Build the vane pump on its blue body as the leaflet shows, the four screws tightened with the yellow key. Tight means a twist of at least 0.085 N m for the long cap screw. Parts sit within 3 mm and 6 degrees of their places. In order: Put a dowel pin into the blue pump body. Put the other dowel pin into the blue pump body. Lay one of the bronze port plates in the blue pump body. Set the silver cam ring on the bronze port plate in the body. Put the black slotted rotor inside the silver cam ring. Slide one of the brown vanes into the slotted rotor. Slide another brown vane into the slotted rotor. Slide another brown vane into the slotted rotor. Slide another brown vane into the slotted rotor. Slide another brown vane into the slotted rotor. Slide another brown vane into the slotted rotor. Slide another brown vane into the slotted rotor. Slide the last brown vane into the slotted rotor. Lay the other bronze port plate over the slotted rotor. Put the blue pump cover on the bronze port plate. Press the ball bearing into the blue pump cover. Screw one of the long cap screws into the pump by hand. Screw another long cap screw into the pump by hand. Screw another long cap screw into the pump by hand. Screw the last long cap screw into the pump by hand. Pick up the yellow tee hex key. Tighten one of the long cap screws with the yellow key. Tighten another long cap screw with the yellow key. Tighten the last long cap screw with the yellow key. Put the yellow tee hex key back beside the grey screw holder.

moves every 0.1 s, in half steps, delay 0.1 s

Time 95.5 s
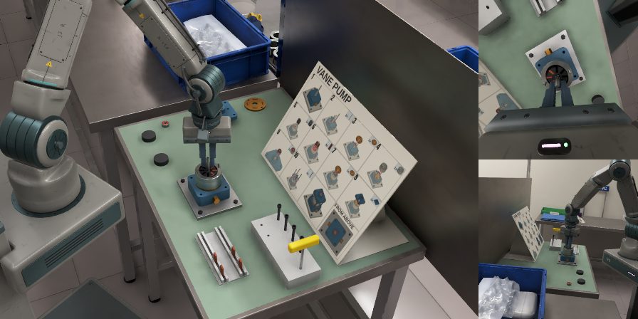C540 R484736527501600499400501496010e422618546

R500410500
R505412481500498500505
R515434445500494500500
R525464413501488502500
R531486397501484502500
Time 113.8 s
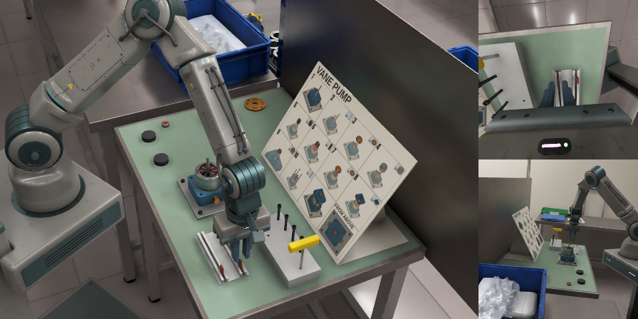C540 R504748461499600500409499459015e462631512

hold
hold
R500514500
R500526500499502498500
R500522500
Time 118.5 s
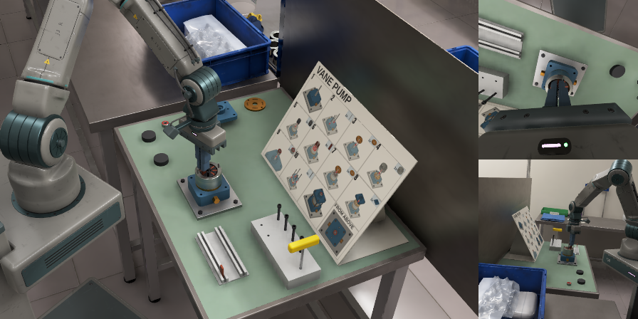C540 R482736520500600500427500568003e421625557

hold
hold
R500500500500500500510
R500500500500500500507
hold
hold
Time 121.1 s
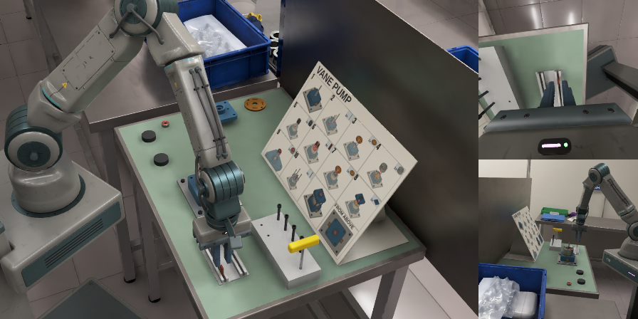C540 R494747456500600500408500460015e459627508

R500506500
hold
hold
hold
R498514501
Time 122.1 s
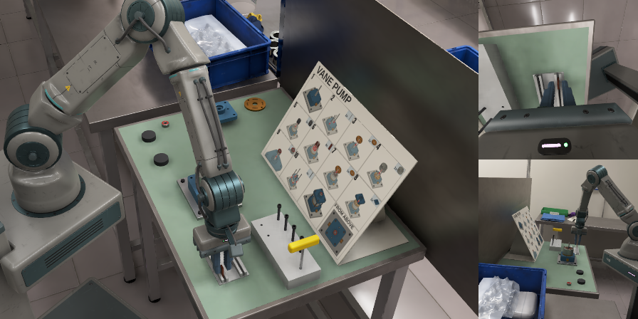C540 R494753457500600500409500459015e461629506

R500500500500500500485
hold
hold
hold
R500496500
R500476500
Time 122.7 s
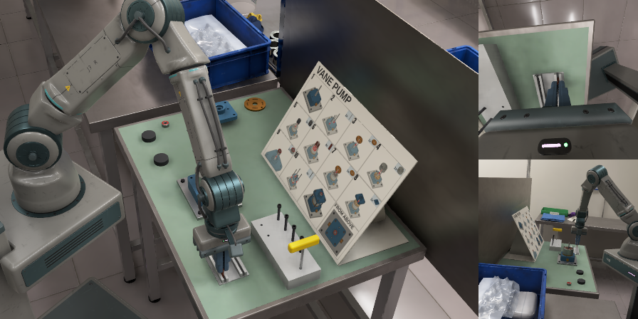C540 R494753457500600500409500459003e461629506

R500450500500502500500
R499422507500506500500
R497406519500512500500
R491414550500516500500
R486434578500518500500
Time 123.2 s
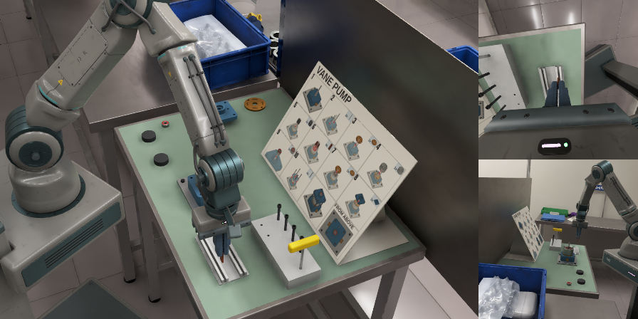C540 R494735460501600500407500464003e448619513

R485462599499518503500
R482482608501516502500e444482562
R484496612500516500500e447488558
R482500613500518500500
R481500611501518502500
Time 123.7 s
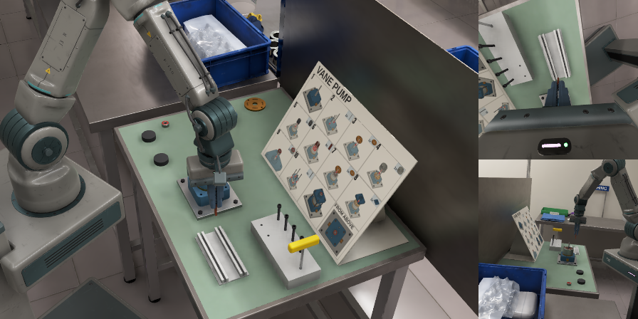C540 R490728484500600500402500478003e435614526

R483500610501516502500
R486502602500516500500
R487504589500514500500
R490508566500510500500
R492510545502506499500
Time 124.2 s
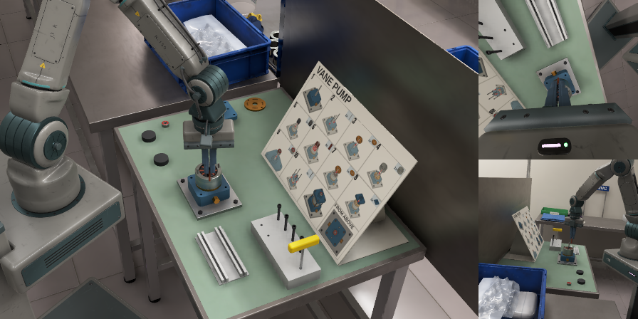C540 R485728513500600499400500494003e422614539

R495512528502504499500
R498512516
R501512506
R501510502
hold
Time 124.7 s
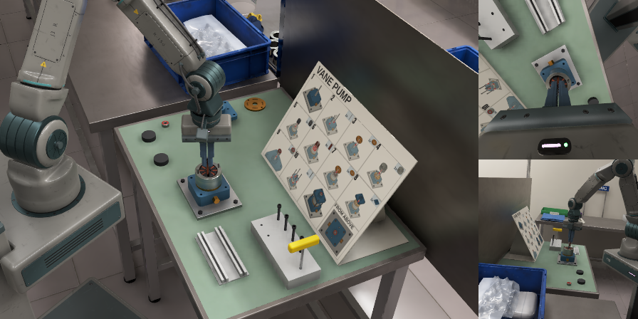C540 R484731519500600500400500496003e422615541

hold
hold
R500502500
R501506502
R503508501
R502508499
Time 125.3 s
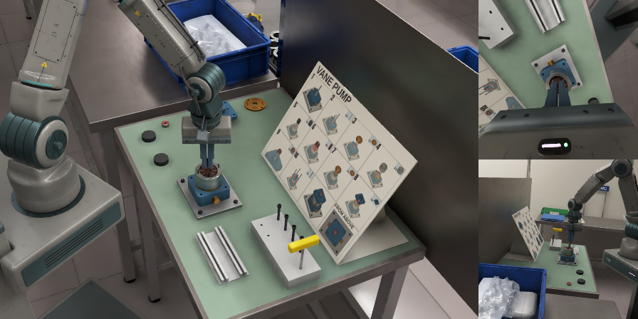C540 R484733519500600500400500496003e423616542

R500506500
hold
hold
hold
R500510500
R500522500
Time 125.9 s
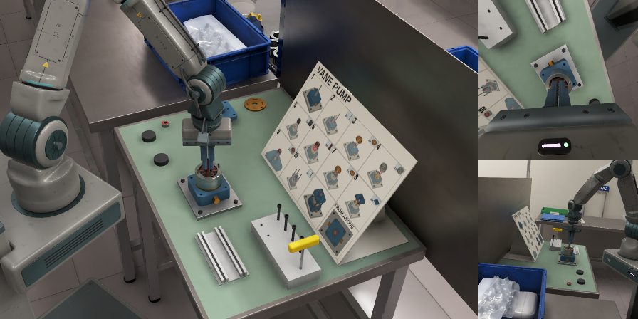C540 R485734519500600500400500496003e424616542

R500528500
R500526500
R499516498
hold
hold
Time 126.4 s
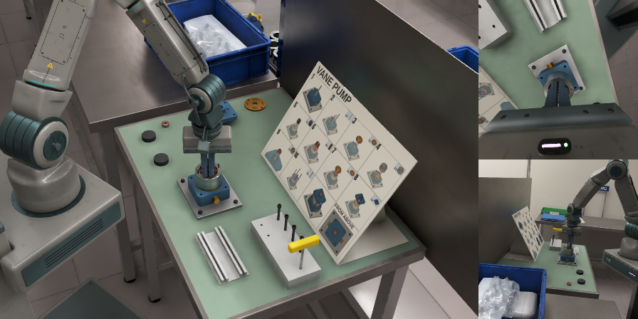C540 R485739519500600500400500496003e427618543

hold
R500500500498500501510
R500500500498500501507
hold
hold
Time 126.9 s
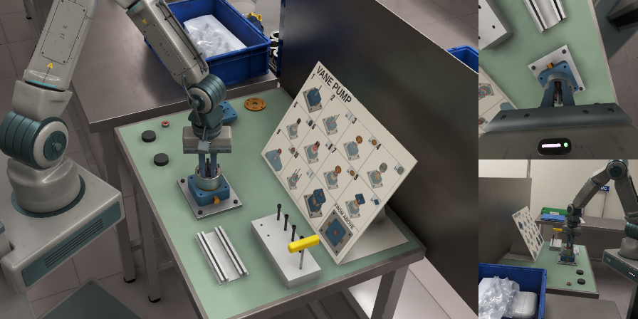C540 R485740519500600499400500496010e427619544

R500486500
R500464500
R500436500e457476486
R500412500e443470479
R502400510500498500500e436468474
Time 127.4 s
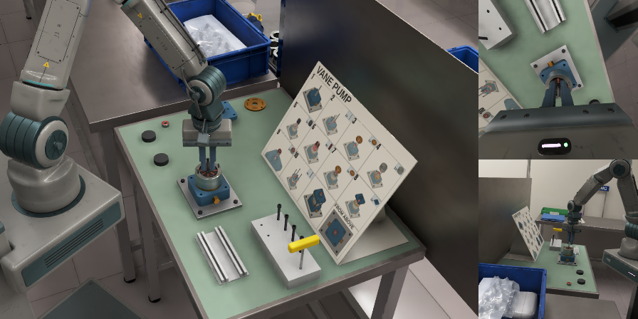C540 R485732519500600499400500496010e422616542

R505398522500492500500e441470471
R516416546500478500540e460482483
R524446575500462500540
R530474598500450500540
R532490606501446502538
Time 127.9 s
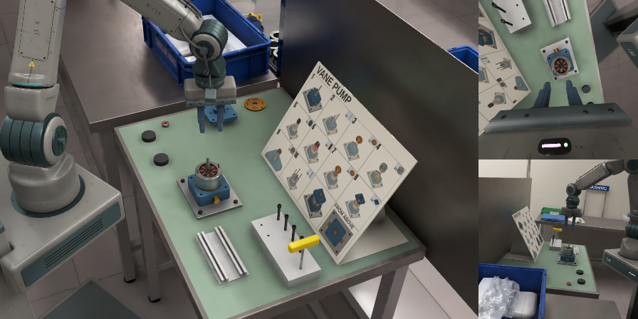C540 R488709531501600500403501476055e410610538

R532498606501448502500
R533502605500448500500
R534502607500446500500
R532500608502446499500
R533500605502448499500
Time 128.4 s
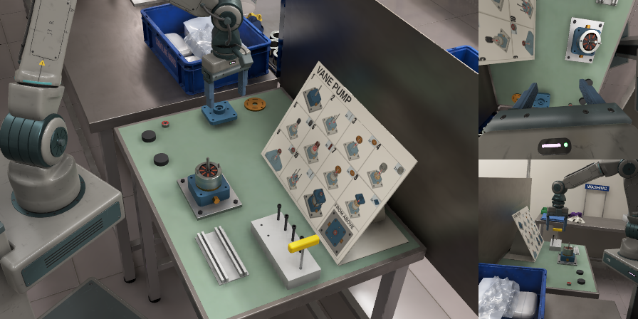C540 R497709560500600499426499433084e417618548

R532500606502448499500e531540541
R532500606500446500500e534544542
R532500606500446500500e539546539
R533502604502448499500e544550535
R533508605503448501500e548558535
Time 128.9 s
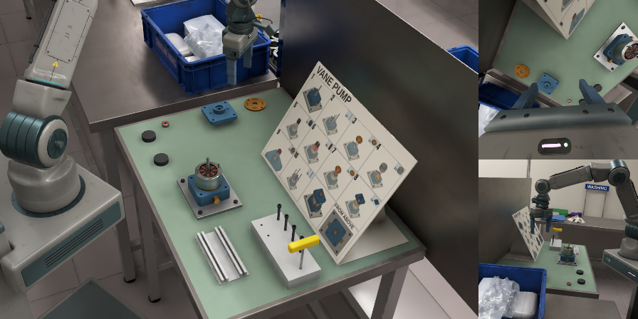C540 R505709588500600499466499406084e427629559

R533516604502448499500
R532526602502448499500
R529542595502446499500
R527562582500446500500
R521584563500448500500
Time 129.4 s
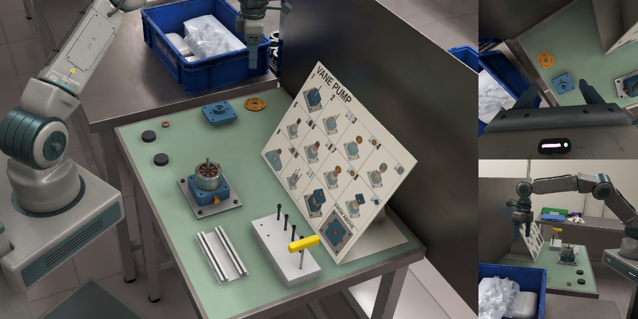C540 R512714612500600500510500400084e439645566

R512598538502448499500
R505606517502448499500
R502608505502448499500
R503600501502452499500
R500582500502462499500
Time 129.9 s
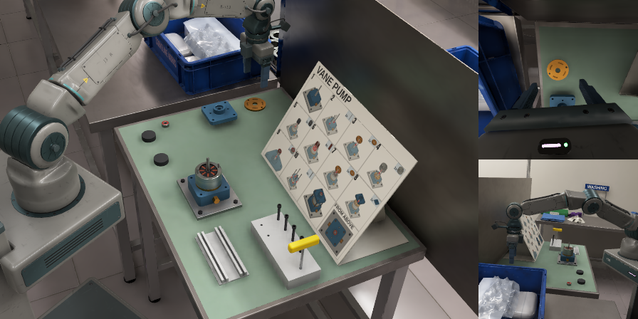C540 R515740622500600499555499416084e447662570

R499558498500474500500
R499540498500484500500e503522507
R500524500500492500500e501514506
R500516500500496500500e500510504
R500508500
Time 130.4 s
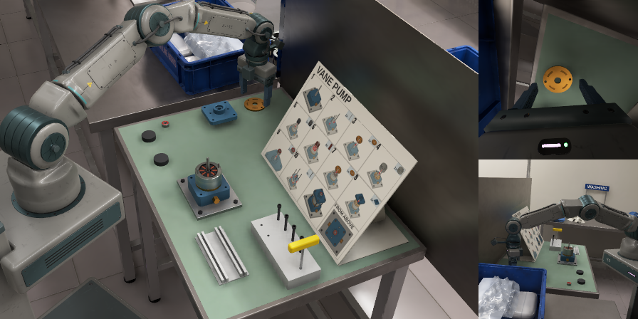C540 R515755622500600500573500431084e449669572

hold
hold
hold
hold
R501510502
R502518504
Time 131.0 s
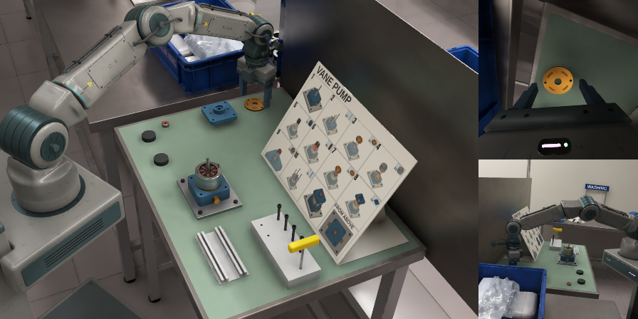C540 R515756622500600500573500432084e449669572

R503522501
R503518501502500499500
R500510500
hold
hold
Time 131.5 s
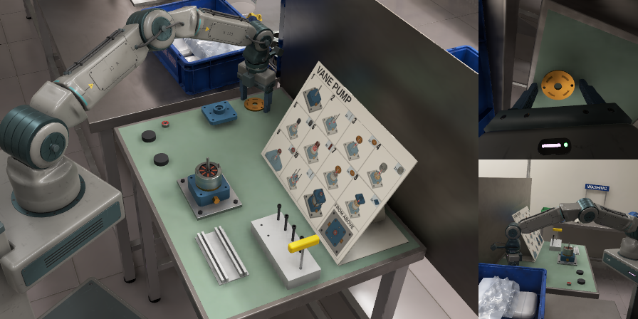C540 R516760622500600500573500431084e449672572

hold
R500500500500500500460
R500500500500500500460
R500500500500500500460
R500500500500500500490
R500496500500500500490
R500476500500500500490
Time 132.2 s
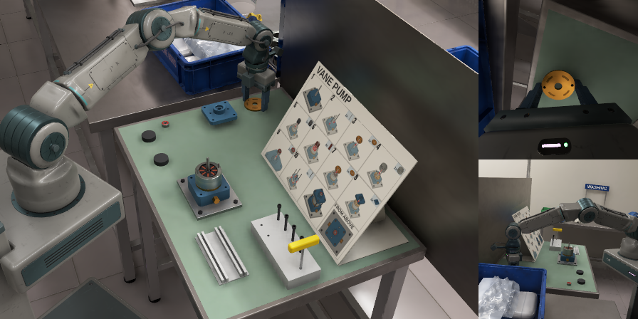C540 R516760622500600500573500432065e449671572

R499450498500498500500
R499420492500488500500
R495404483500478500500
R489400465500472500500
R483408446500470500500
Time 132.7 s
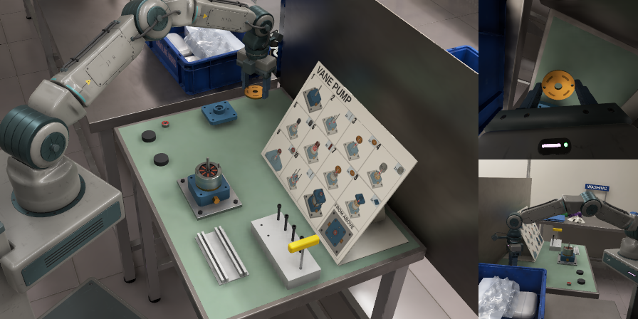C540 R515746620501600501578500438065e447662570

R477424427500468500500
R473438414498468501500
R468456403498468501500e463414451
R466470399498468501500
R465484395498468501500
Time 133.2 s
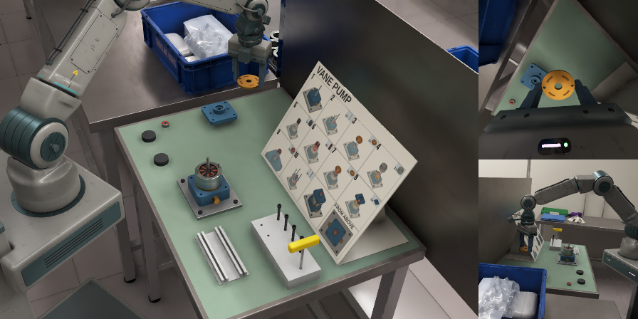C540 R508727598501600500594500466065e437632556

R467490395500470500500
R467496395501470502500
R467498395501468502500
R467500395498468501500
R467498395498468501500
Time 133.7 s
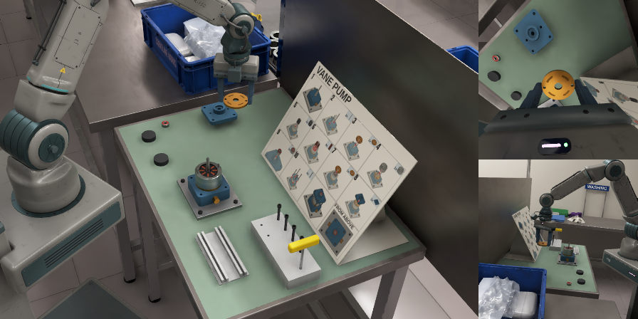C540 R499725570500600501600500494065e431617538

R465498395500468500500
R467498395500468500500
R467498395500468500500
R467498396498470501500
R470500406498472501500
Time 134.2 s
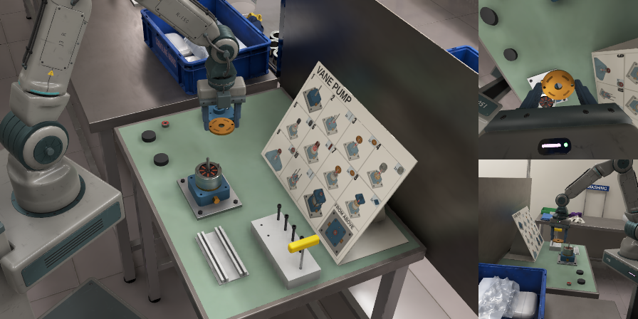C540 R491725545500600501598500521065e426610525

R473502420500476500500
R480504441500482500500
R486504458500488500500
R491506474498492501500
R495508483
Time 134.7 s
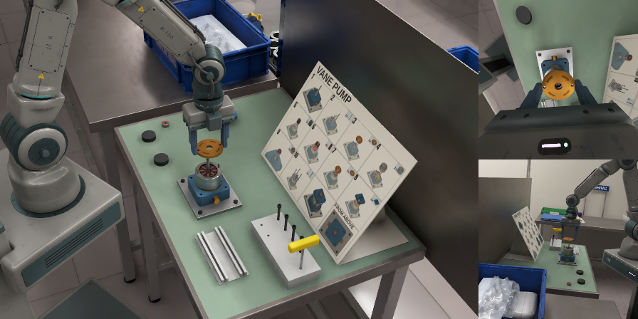C540 R485726526500600500592500540065e422606515

R499510492
R500508496500500500500
R499504498
hold
hold
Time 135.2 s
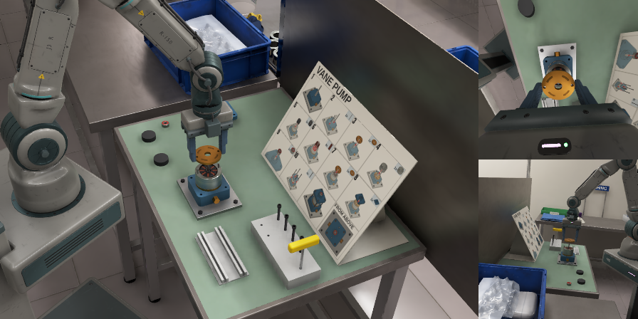C540 R484728523500600500591500541065e423606514

hold
R501516502e510506513
R503534501502500499500e521512519
R503538501
R499530498
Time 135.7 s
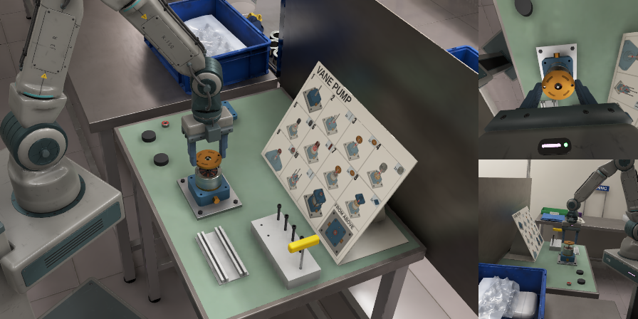C540 R485734523500600500591500541065e427609517

R497520499
R500516500
hold
hold
hold
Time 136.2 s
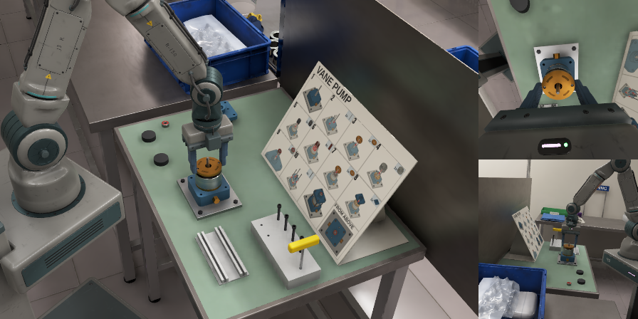C540 R485737523500600500591500541065e430610518

R500504500
R500510500
R500512500
R500508500
R500504500
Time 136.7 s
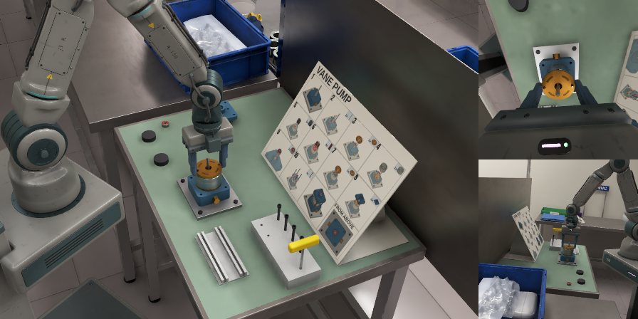C540 R485739523500600500591500541065e431611519

hold
hold
R500500500500500500512
hold
hold
hold
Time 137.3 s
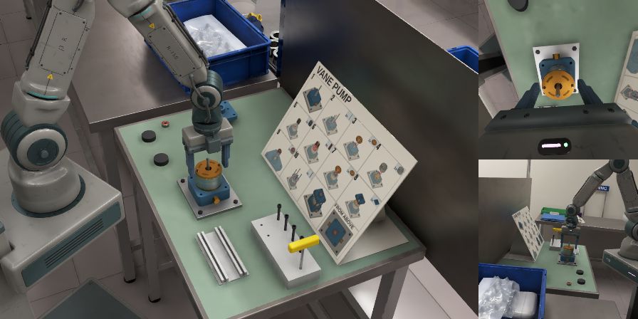C540 R485740523500600500591500541077e431611519

R499488503
R500464504
R501444522500500500527
R503436551
R504450583
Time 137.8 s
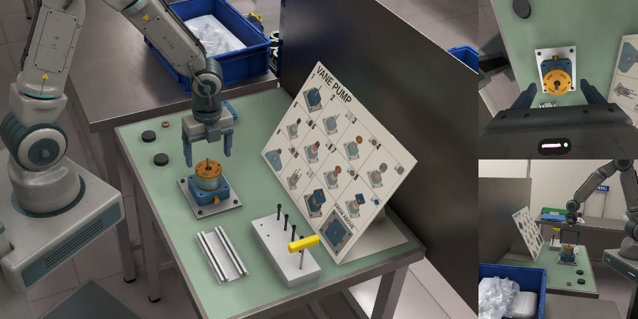C540 R485730529500600500591499541104e424608518

R506474602
R507492610
R506498613
R506500613
R506500613500500500500
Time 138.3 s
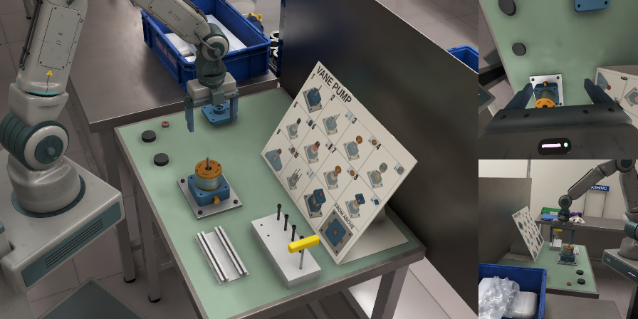C540 R486726557500600500591500541104e425611529

R507502615
R507504615e510532563
R506512613
R507520610
R507534604
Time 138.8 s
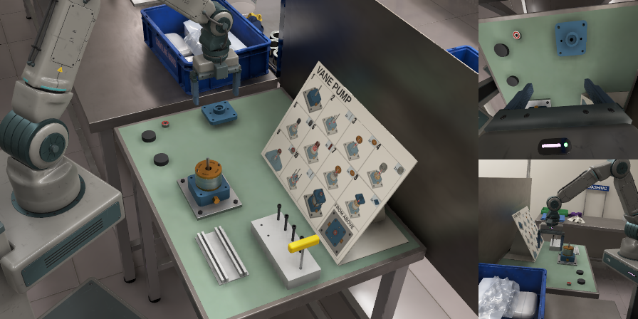C540 R488728588500600500591500541104e429620545

R506552593
R504564575
R502566549
R502556523
R501540508
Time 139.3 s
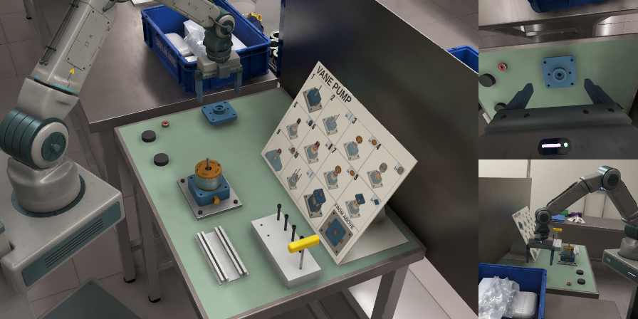C540 R489742604500600500591500541104e434632557

R501524502
R500516500500500500500
hold
R502504499
hold
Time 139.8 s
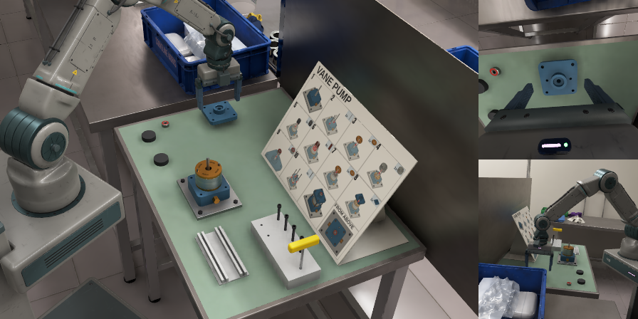C540 R489747605500600500591500541104e436635559

R499500498
hold
R500508500
R501526502
R501540502
R501542502
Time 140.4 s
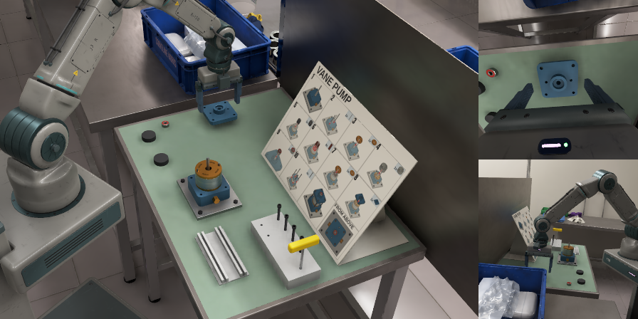C540 R489752605500600500591500541104e437638561

R500530500501500497500e501516513
R500516500e497508508
Re497502503
hold
hold
R498498501500500500460
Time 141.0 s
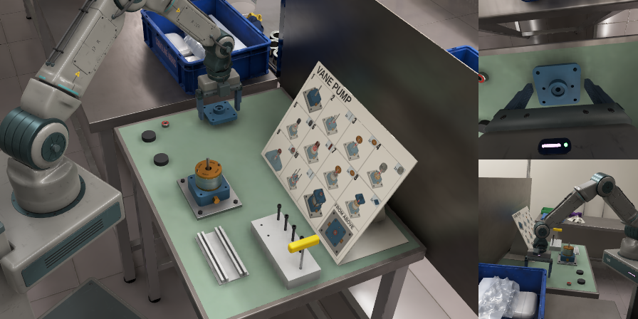C540 R489756605501600500591499541104e437640563

R498498501500500500460
R499500498500500500460
R499500498500500500490
R499488498501500502490
R499464498500500500490
R501436493500500500500
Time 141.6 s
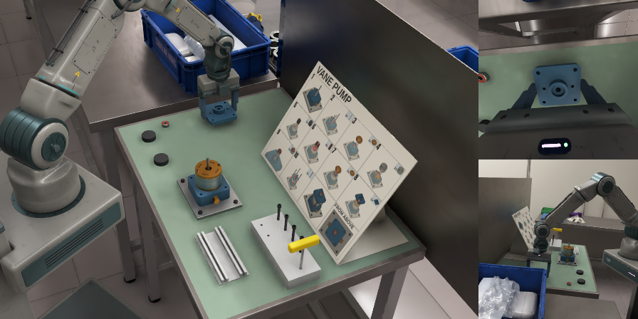C540 R489755605500600501591499541086e436638561

R498412481
R499404463
R498408442
R495426424
R495442410
